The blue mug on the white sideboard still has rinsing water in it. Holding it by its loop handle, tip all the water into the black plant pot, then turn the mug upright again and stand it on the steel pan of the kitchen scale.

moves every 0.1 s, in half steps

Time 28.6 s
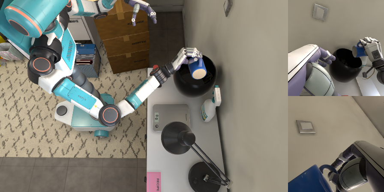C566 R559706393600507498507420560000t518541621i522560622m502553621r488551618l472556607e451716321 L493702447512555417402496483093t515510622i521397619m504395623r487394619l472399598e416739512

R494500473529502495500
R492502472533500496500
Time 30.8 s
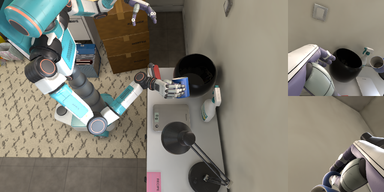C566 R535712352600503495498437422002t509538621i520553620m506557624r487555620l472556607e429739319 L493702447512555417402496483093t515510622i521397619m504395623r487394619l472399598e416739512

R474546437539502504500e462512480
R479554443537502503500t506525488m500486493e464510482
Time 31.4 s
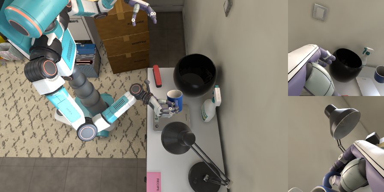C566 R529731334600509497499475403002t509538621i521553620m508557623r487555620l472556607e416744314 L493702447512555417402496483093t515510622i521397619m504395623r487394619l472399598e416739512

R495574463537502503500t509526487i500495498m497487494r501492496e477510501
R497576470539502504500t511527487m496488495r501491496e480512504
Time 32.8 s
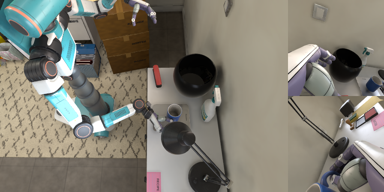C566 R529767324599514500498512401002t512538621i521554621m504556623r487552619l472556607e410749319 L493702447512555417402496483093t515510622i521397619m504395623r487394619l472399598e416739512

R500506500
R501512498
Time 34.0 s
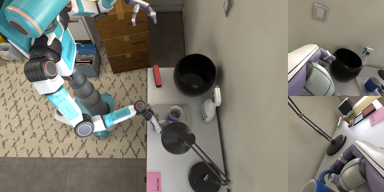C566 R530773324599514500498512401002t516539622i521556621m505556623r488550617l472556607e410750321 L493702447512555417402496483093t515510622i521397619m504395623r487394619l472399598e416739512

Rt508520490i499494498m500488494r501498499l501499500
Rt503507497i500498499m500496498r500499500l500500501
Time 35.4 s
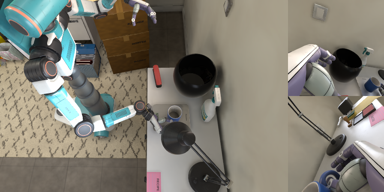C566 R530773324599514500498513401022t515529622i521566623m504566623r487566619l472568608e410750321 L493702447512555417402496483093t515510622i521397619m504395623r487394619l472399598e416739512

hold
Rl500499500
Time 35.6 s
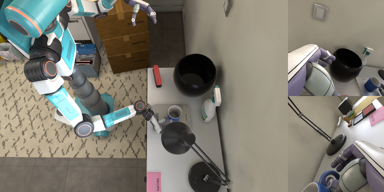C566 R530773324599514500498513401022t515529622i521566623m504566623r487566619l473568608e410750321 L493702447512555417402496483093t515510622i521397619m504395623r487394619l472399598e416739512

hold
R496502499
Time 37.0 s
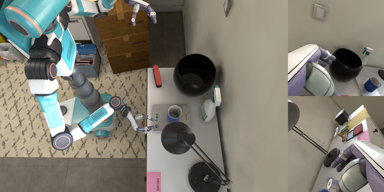C566 R499754324599514500498513401023t515529622i521566623m504566623r487566619l472568608e387743304 L493702447512555417402496483093t515510622i521397619m504395623r487394619l472399598e416739512

R491480501
hold
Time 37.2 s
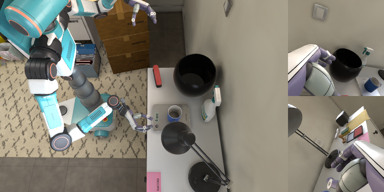C566 R497751324599514500498512401023t515529622i521566623m504566623r487566619l472568608e386742303 L493702447512555417402496483093t515510622i521397619m504395623r487394619l472399598e416739512

hold
R500502500
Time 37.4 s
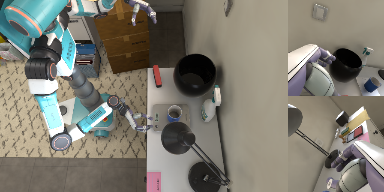C566 R497751324599514500498512401023t515529622i521566623m504566623r487566619l472568608e386743303 L493702447512555417402496483093t515510622i521397619m504395623r487394619l472399598e416739512

hold
hold
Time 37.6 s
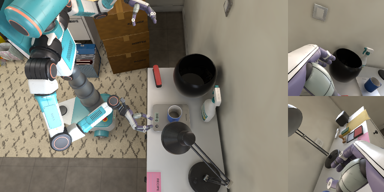C566 R497751324599514500498513401023t515529622i521566623m504566623r487566619l472568608e386743303 L493702447512555417402496483093t515510622i521397619m504395623r487394619l472399598e416739512

hold
hold
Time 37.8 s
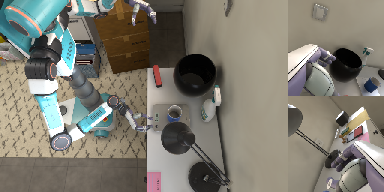C566 R497751324599514500498512401023t515529622i521566623m504566623r487566619l472568608e386743303 L493702447512555417402496483093t515510622i521397619m504395623r487394619l472399598e416739512

hold
hold
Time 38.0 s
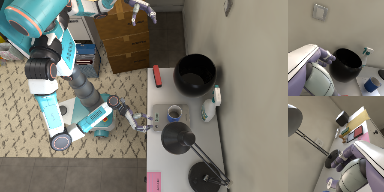C566 R497751324599514500498512401023t515529622i521566623m504566623r487566619l472568608e386743303 L493702447512555417402496483093t515510622i521397619m504395623r487394619l472399598e416739512

hold
hold
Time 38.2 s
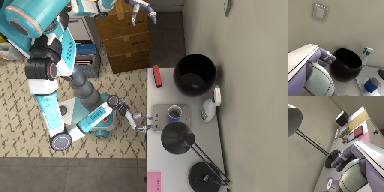C566 R497751324599514500498512401023t515529622i521566623m504566623r487566619l472568608e386743303 L493702447512555417402496483093t515510622i521397619m504395623r487394619l472399598e416739512

hold
hold
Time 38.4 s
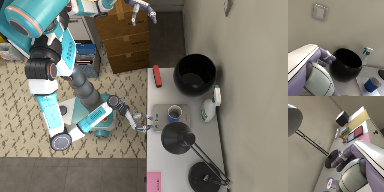C566 R497751324599514500498512401023t515529622i521566623m504566623r487566619l472568608e386743303 L493702447512555417402496483093t515510622i521397619m504395623r487394619l472399598e416739512

hold
hold
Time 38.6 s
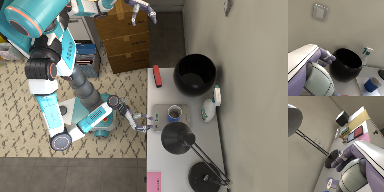C566 R497751324599514500498512401023t515529622i521566623m504566623r487566619l472568608e386743303 L493702447512555417402496483093t515510622i521397619m504395623r487394619l472399598e416739512

done
